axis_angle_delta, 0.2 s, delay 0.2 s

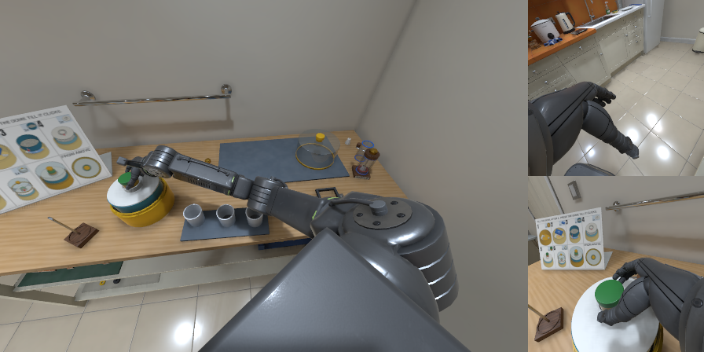R 679 45 153, 22 73 -65, 96 -29 0, 59, tips 13 3 105, 20 75 105, 5 75 105, -8 34 52, -18 34 47. L 340 361 151, 36 20 -91, 59 -81 5, 81, tips 13 10 103, 18 -89 104, 3 -90 105, -11 -90 102, -24 -88 86. Base. Head -40 49. Camera 114 -49 590, 50 -43 -75, -64 -77 0

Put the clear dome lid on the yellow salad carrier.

right position: -0.1 -0.2 0.5; gripper: 5.8; thumb: -0.1 0.1 0.0; index: 0.0 -0.1 0.0; middle: 0.0 -0.1 0.0; ring: 0.0 0.0 0.3; little: 0.0 0.0 0.2
left position: 0.0 0.0 0.0; rotation: 1.00 -0.06 0.04 0.1; thumb: 0.0 0.0 0.0
base: 0.0 0.0 0.0
